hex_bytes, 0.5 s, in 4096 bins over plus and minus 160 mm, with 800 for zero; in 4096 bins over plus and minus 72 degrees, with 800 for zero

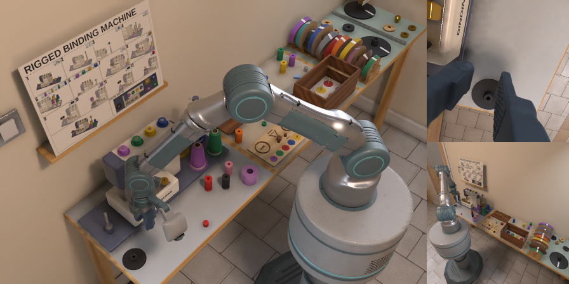R -194 1230 786, 1 100 1, 74 0 -68, 30. Base. Camera 1341, 0 74 68, 100 0 0

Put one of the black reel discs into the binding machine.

4B186A96378B8017EAAC0800800800
